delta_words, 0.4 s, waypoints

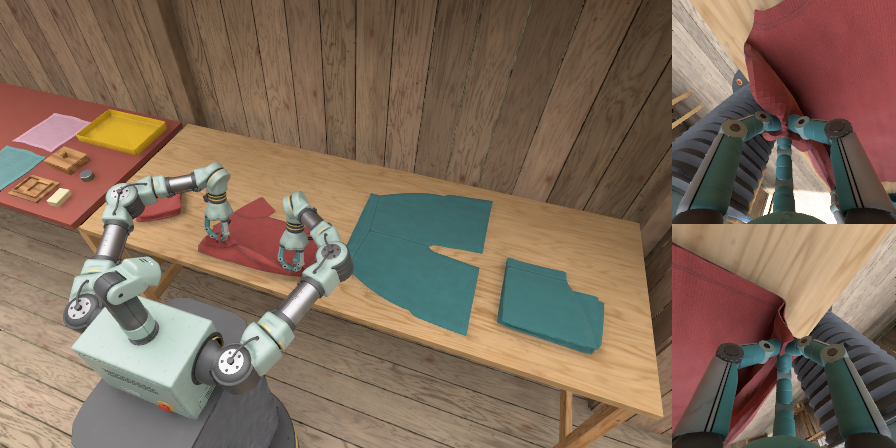R -183 1170 871, -13 93 -34, -33 -36 -87, 2, tips 0 -10 143, 7 4 143, -7 5 143. L -441 1125 977, -10 96 -27, 34 29 90, 3, tips 0 11 143, 8 -4 143, -8 -4 143. Base. Camera 1226, -2 74 67, 100 3 0

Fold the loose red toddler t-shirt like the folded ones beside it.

R right 4 down 1 away 8 tipnear 3 tipleft 1 open 16t500521486i475485479m525485479 L right 8 down 7 away 20 tipnear 3 tipleft 1 open 15t500479487i473515478m525514479 B500500500
